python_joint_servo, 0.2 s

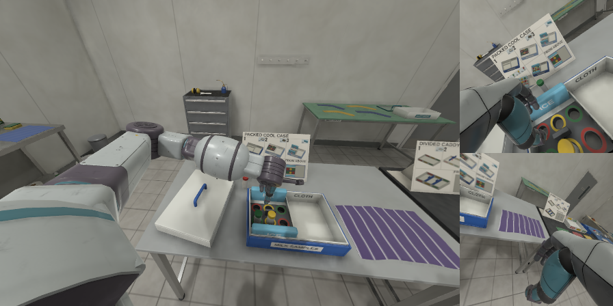R joints 85 102 -82 139 55 -51 51, 460 -424 232, 1 0 -100, 100 0 1, 60, tips 22 18 153, 30 98 155, 6 98 155. L joints 91 55 -92 122 42 -90 103, 628 228 148, -4 -3 -100, -84 -54 5, 50, tips 21 -23 153, 30 -93 155, 5 -93 155. Torso joints 526. Base. Head 39 34. Camera 149 56 700, 65 52 -56, 63 -78 0
right.servo_j([1.491, 1.772, -1.435, 2.426, 0.953, -0.897, 0.891])
right.gripper.move(0.060)
right.move_thumb(0.022, 0.018, 0.153)
right.move_index(0.030, 0.098, 0.155)
right.move_middle(0.006, 0.098, 0.155)
left.servo_j([1.594, 0.956, -1.599, 2.126, 0.731, -1.574, 1.795])
left.gripper.move(0.050)
left.move_thumb(0.021, -0.023, 0.153)
left.move_index(0.030, -0.093, 0.155)
left.move_middle(0.005, -0.093, 0.155)
torso.move(0.526)
base.move(0.000, 0.000, 0.000)
head.move(0.678, 0.589)

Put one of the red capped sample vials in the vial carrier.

right.servo_j([1.492, 1.774, -1.432, 2.427, 0.956, -0.898, 0.889])
right.move_index(0.030, 0.099, 0.155)
right.move_middle(0.006, 0.099, 0.154)
left.servo_j([1.613, 1.020, -1.598, 2.064, 0.730, -1.490, 1.704])
left.move_thumb(0.021, -0.022, 0.154)
torso.move(0.525)
